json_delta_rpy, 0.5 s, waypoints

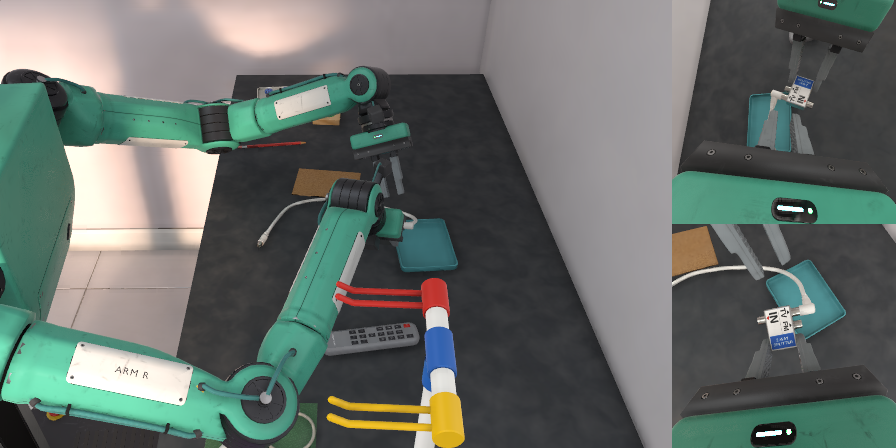R 691 120 848, 34 46 -82, 90 -41 15, 34. L 720 201 902, 17 -60 -78, -93 17 -33, 19. Camera 491 -782 1651, 9 76 -64, 99 -11 1

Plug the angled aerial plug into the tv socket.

{"right": {"position": {"x": 69.1, "y": 36.7, "z": -28.7}, "rotation": {"roll": -4.2, "pitch": 9.7, "yaw": -4.6}, "grip": 0.00}, "left": {"position": {"x": -31.2, "y": 72.1, "z": 27.1}, "rotation": {"roll": -1.1, "pitch": 4.4, "yaw": 19.1}}}
